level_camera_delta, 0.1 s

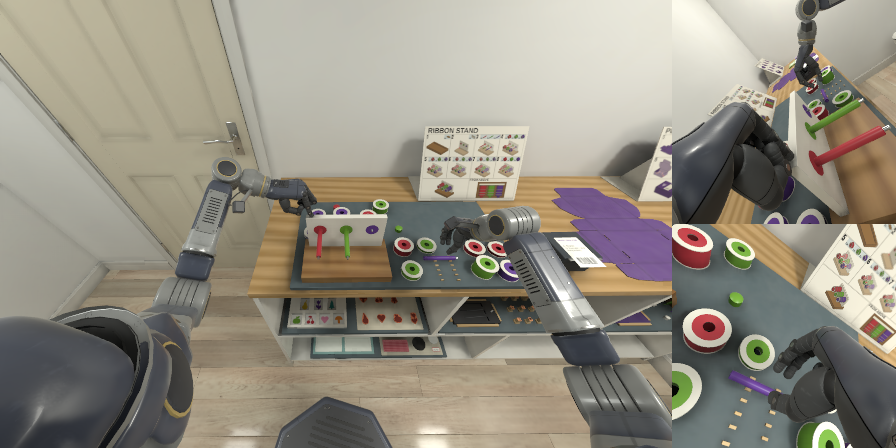R 344 536 437, -6 100 -2, 6 3 100, 22, tips 15 28 125, 23 65 126, 6 66 125, -10 40 66, -21 39 60. L -78 444 483, 44 90 5, -89 44 -8, 0, tips 21 -44 80, 17 -51 125, 6 -44 74, -10 -40 66, -22 -39 60. Base. Head 14 45. Camera 629, 0 71 70, 100 0 0

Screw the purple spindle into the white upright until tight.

R505502502502495494501t500500500i500500500m500500500l500500500 L501514500499500502500t500499501i500500499m500500500r500500500l500500500 B500500500
